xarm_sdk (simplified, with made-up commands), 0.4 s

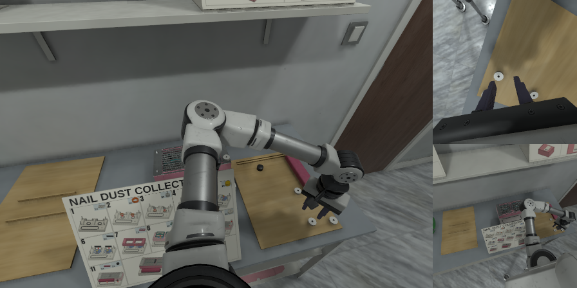R 477 -388 81, 0 1 -100, 79 61 0, 38. Base. Camera 250 -17 672, 70 -15 -70, -21 -98 0
arm.set_servo_cartesian([477.0, -387.7, 80.6, 179.9, -0.5, 127.5])
arm.set_gripper_position(294)
base.move(0.0, 0.0, 0.0)

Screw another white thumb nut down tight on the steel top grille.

arm.set_servo_cartesian([461.0, -398.4, 75.3, 179.8, -0.6, 135.5])
base.move(0.1, -0.1, 0.0)
